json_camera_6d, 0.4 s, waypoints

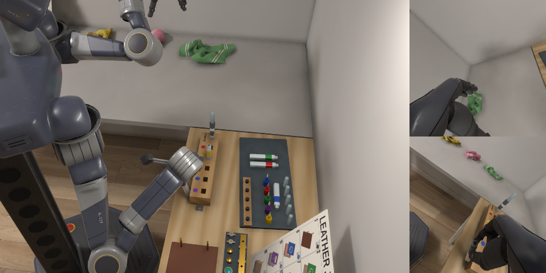R -67 125 1192, -9 68 73, 13 -72 69, 5, tips 15 33 125, 16 62 126, 6 44 65, -10 42 58, -21 41 52. L -126 -423 1325, 0 69 72, -91 29 -28, 96, tips 15 12 123, 21 -106 124, 4 -106 125, -13 -107 122, -28 -104 102. Base. Camera 1041, 0 -69 -72
{"right": {"position": [-0.067, 0.125, 1.192], "rotation": [-0.988, -0.153, 0.023, 0.127, -0.716, 0.686], "gripper": 0.005, "thumb": [0.015, 0.033, 0.125], "index": [0.016, 0.062, 0.126], "middle": [0.006, 0.044, 0.065], "ring": [-0.010, 0.042, 0.058], "little": [-0.021, 0.041, 0.052]}, "left": {"position": [-0.126, -0.423, 1.325], "rotation": [0.404, 0.659, -0.634, -0.915, 0.289, -0.281], "gripper": 0.096, "thumb": [0.015, 0.012, 0.123], "index": [0.021, -0.106, 0.124], "middle": [0.004, -0.106, 0.125], "ring": [-0.013, -0.107, 0.122], "little": [-0.028, -0.104, 0.102]}, "base": [0.000, 0.000, 0.000]}

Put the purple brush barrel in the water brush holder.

{"right": {"position": [-0.044, 0.111, 1.173], "rotation": [-0.989, -0.143, 0.033, 0.127, -0.719, 0.683], "gripper": 0.000, "thumb": [0.015, 0.038, 0.123], "index": [0.017, 0.056, 0.124], "middle": [0.006, 0.044, 0.066], "ring": [-0.010, 0.042, 0.059], "little": [-0.021, 0.041, 0.053]}, "left": {"position": [-0.126, -0.423, 1.325], "rotation": [0.404, 0.660, -0.634, -0.915, 0.288, -0.283], "gripper": 0.096, "thumb": [0.015, 0.012, 0.123], "index": [0.021, -0.106, 0.124], "middle": [0.004, -0.106, 0.125], "ring": [-0.013, -0.107, 0.122], "little": [-0.028, -0.104, 0.102]}, "base": [0.000, 0.000, 0.000]}
